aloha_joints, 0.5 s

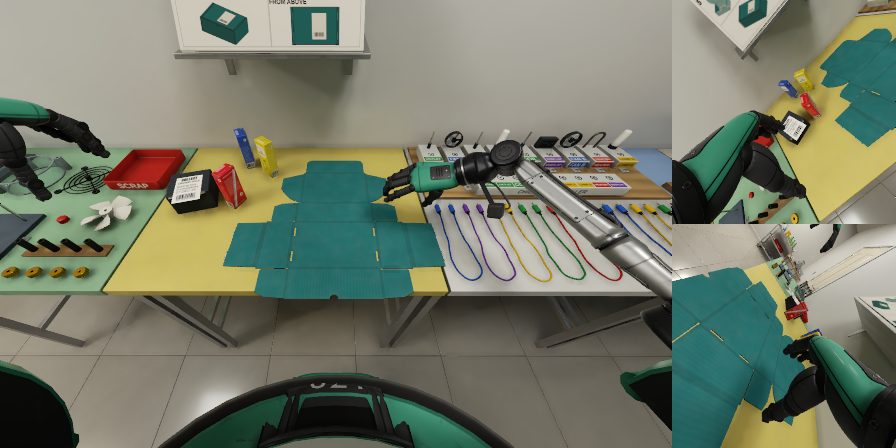R joints 40 51 -39 90 102 -60 -81, 525 -185 970, 34 21 -92, 0 98 22, 93, tips 15 -6 125, 21 101 126, 4 103 125, -12 103 122, -28 102 104. L joints 7 58 33 119 69 -97 0, 401 426 1161, 3 4 -100, -98 18 -2, 93, tips 15 6 125, 21 -101 126, 4 -103 125, -12 -102 122, -28 -102 104. Torso joints 339. Base. Head 0 48. Camera 96 0 1392, 64 0 -77, 0 -100 0
[0.127, 1.020, 0.569, 2.069, 1.211, -1.698, 0.002, 0.96, 0.015, 0.006, 0.125, 0.021, -0.101, 0.126, 0.004, -0.103, 0.125, -0.012, -0.102, 0.122, -0.028, -0.102, 0.104, 0.694, 0.885, -0.679, 1.568, 1.775, -1.052, -1.415, 0.97, 0.015, -0.006, 0.125, 0.021, 0.101, 0.126, 0.004, 0.103, 0.125, -0.012, 0.103, 0.122, -0.028, 0.102, 0.104, 0.339, 0.000, 0.000, 0.000, -0.001, 0.839]

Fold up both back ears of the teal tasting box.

[0.162, 0.968, 0.325, 2.041, 1.235, -1.471, -0.280, 0.85, 0.015, 0.001, 0.125, 0.021, -0.095, 0.125, 0.004, -0.096, 0.125, -0.012, -0.094, 0.122, -0.027, -0.095, 0.107, 0.720, 0.836, -0.690, 1.490, 1.765, -1.067, -1.451, 0.85, 0.015, -0.001, 0.125, 0.021, 0.095, 0.125, 0.004, 0.096, 0.125, -0.012, 0.095, 0.122, -0.028, 0.095, 0.107, 0.339, 0.000, 0.000, 0.000, -0.001, 0.839]
